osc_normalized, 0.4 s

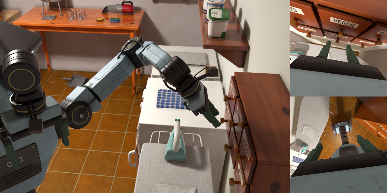R 290 32 138, 0 0 -100, 0 -100 0, 110. L 379 552 44, 46 46 -76, 70 -71 0, 48. Camera 851 -109 627, -66 52 -54, 62 78 0

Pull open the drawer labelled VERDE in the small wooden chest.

[0.000, 0.000, 0.000, 0.000, 0.000, 0.000, -1.00, 0.161, 0.146, -0.088, 0.000, 0.000, 0.000, 0.12]
